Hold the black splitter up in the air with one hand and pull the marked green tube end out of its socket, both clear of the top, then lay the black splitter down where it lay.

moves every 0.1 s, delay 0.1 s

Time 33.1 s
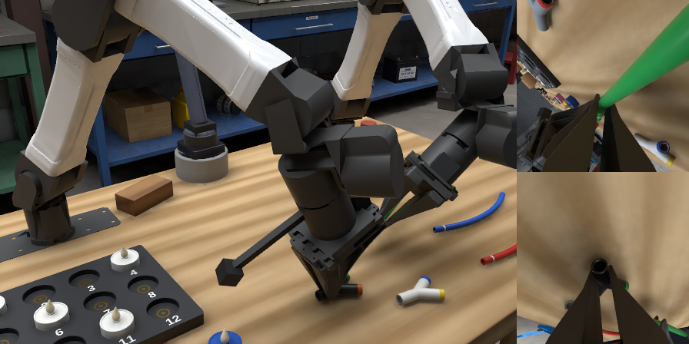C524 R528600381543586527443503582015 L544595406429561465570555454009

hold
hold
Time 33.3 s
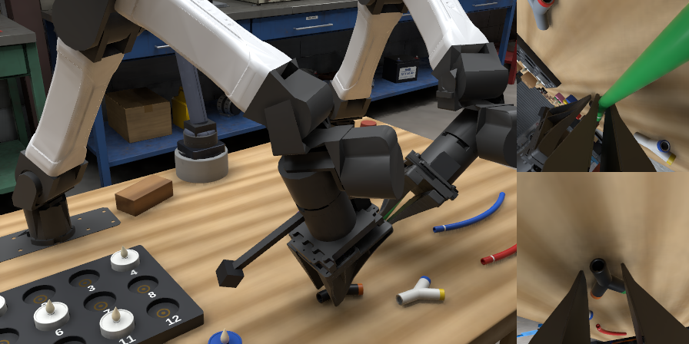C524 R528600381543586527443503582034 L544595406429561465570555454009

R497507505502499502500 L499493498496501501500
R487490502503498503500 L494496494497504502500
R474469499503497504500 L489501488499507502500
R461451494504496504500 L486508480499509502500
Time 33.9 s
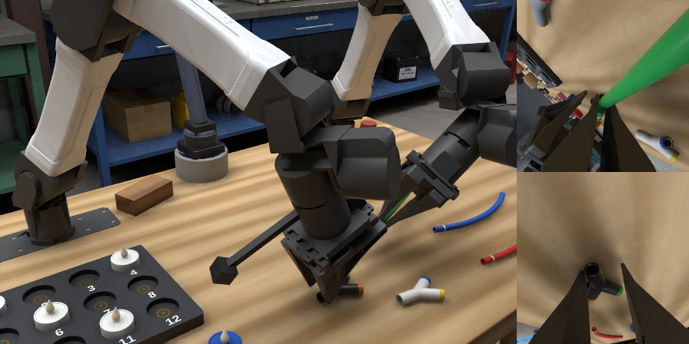C524 R525600381541587528443500582034 L544594405428561466569554452009

R482427474496501491500 L488530485500505502500
R492448483 L491527494501502502500
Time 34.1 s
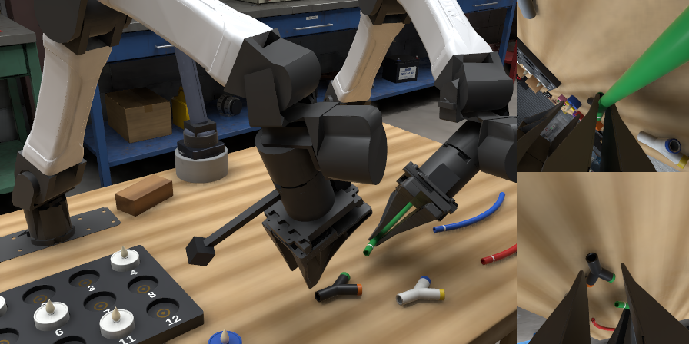C524 R518589377540587529443499582034 L541597399427561469566553447009

R496471493 L494521499501501502500
L495518500
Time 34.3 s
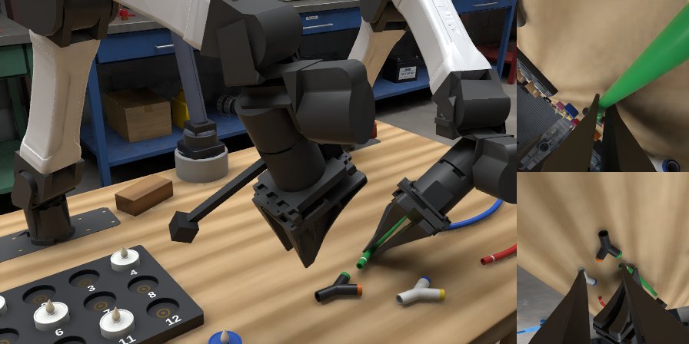C524 R517579372545586525444505583034 L540601399426560471565555447009

L495518502502501501500
hold
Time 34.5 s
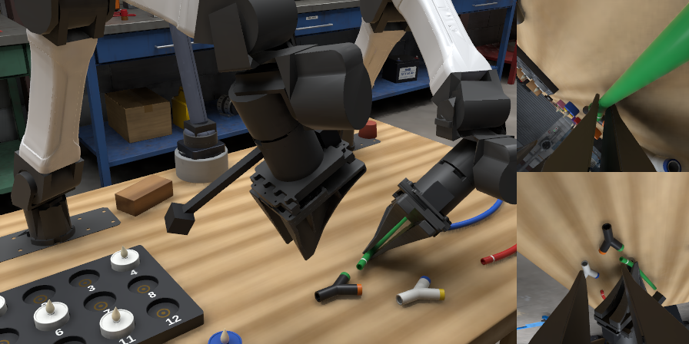C524 R517577372546585525444506583034 L540601398425560471565555447009

hold
R501493501500499498500 L496518503503501501515
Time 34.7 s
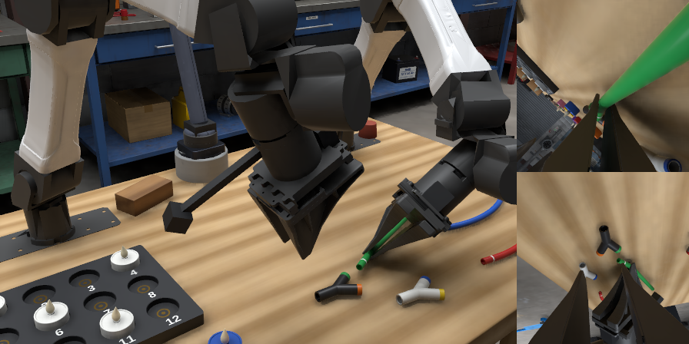C524 R516577372545586526444504583034 L540601398425559470565555447009

hold
hold
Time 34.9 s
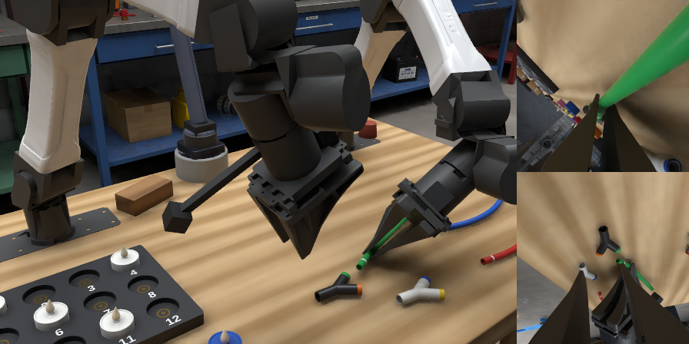C524 R516577372544586526444504583034 L540601398425559470565555447009

hold
L501518502
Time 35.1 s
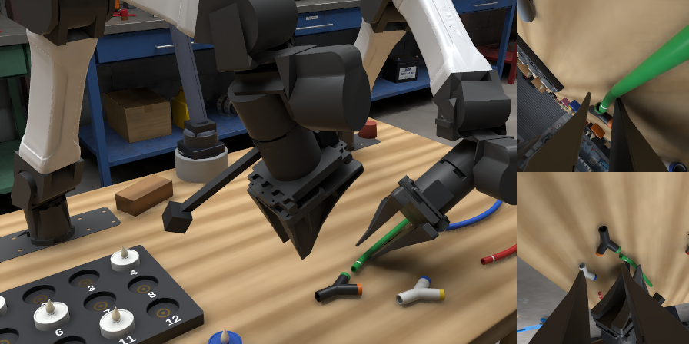C524 R516577372544586526444504583034 L539600399423557471563558448023

L506496508503501497500
L512471515504500498500
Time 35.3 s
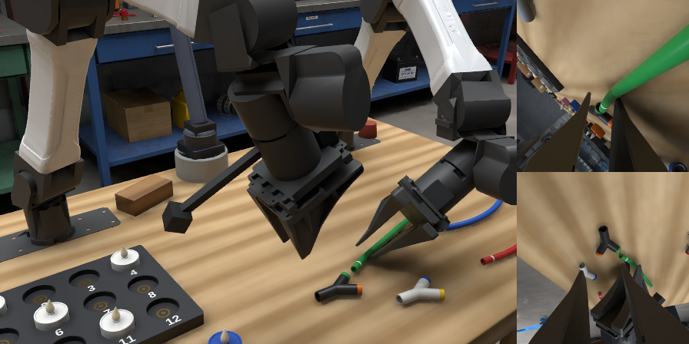C524 R516577372544586526444504583034 L539600399423557471563558447024

L519448518505497498500
L524429517504494498500
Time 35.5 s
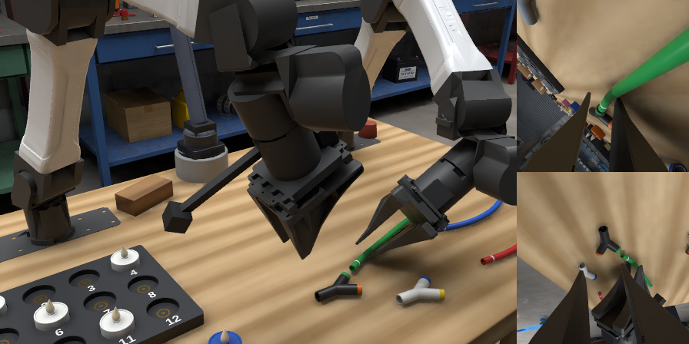C524 R516577372544586526444504583034 L540599400423558473562559449024

L529420505497492497500
L528426497491493496500
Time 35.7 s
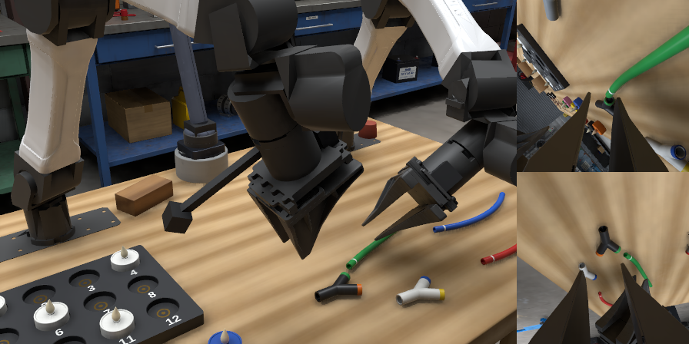C524 R516577372544586526444504583034 L543590402424558472564560452024

L519449497493495496500
L510472501
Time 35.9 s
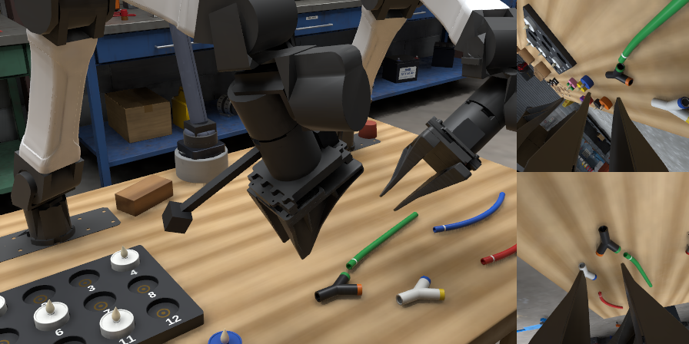C524 R516577372544586526444504583034 L548579401427558465567555451024

hold
hold
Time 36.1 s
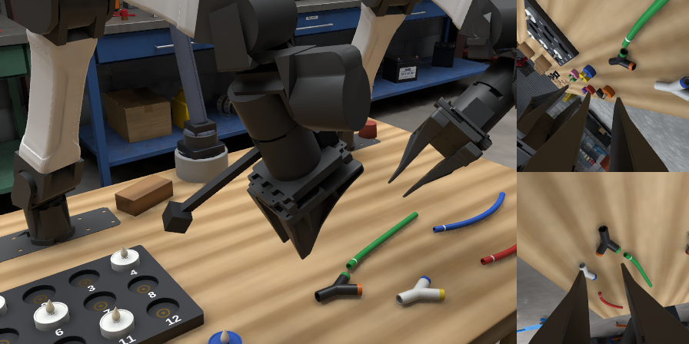C524 R516577372544586526444504583034 L549576400427558463568554451024

hold
hold
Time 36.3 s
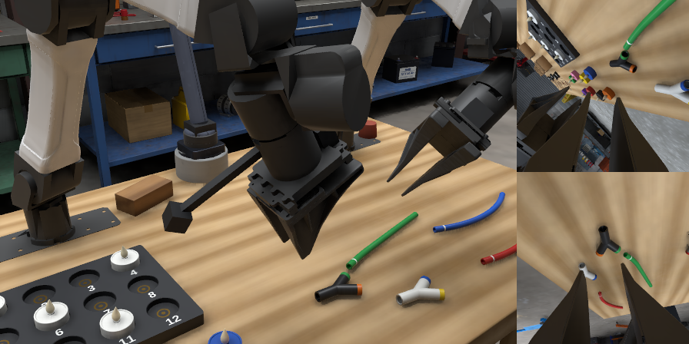C524 R516577372544586526444504583034 L549575401427558464568555451024

hold
hold
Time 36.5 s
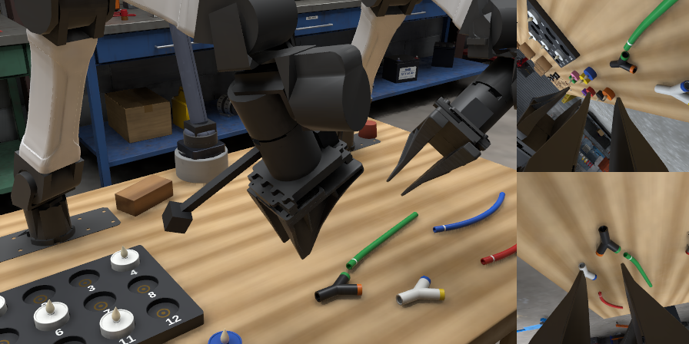C524 R516577372544586526444504583034 L549575401427558464568555452024

hold
hold
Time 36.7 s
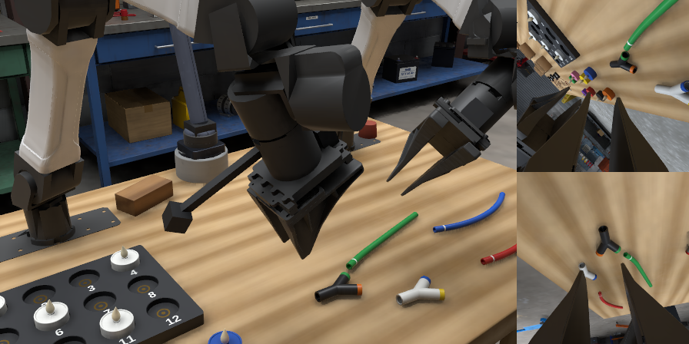C524 R516577372544586526444504583034 L549575401427558464568555452024

hold
hold
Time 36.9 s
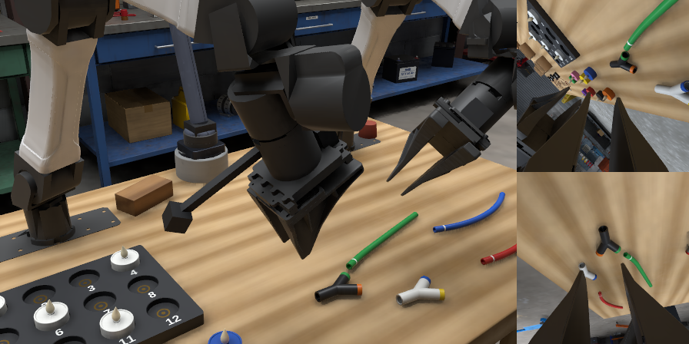C524 R516577372544586526444504583034 L549575401427558464568555452024

hold
hold
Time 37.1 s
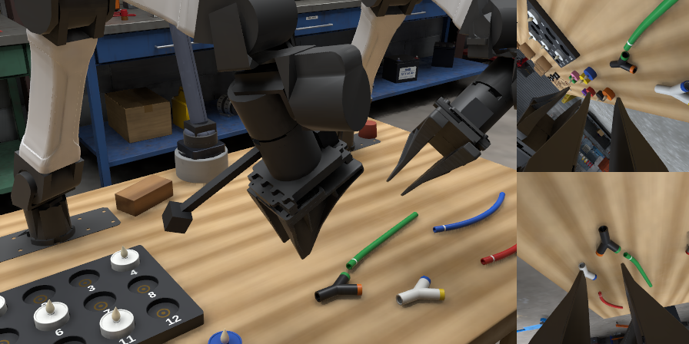C524 R516577372544586526444504583034 L549575401427558464568555452024

done
